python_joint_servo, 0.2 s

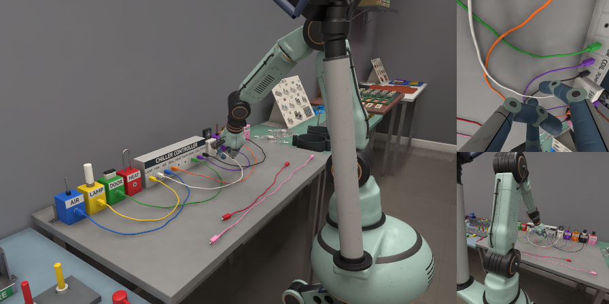R joints -4 0 127 -42 28 80, 418 -49 899, 35 -29 -89, 68 -58 45, 28, tips 0 28 102, 17 9 147, -17 9 147. Torso joints 149. Base. Camera -253 933 1354, 53 -77 -34, -82 -57 1
arm.servo_j([-0.066, -0.004, 2.214, -0.738, 0.494, 1.390])
arm.gripper.move(0.028)
arm.move_thumb(0.000, 0.028, 0.102)
arm.move_index(0.017, 0.009, 0.147)
arm.move_middle(-0.017, 0.009, 0.147)
torso.move(0.149)
base.move(0.000, 0.000, 0.000)

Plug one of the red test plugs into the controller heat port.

arm.servo_j([0.043, -0.034, 2.257, -0.714, 0.507, 1.434])
arm.move_index(0.017, 0.010, 0.146)
arm.move_middle(-0.017, 0.010, 0.146)
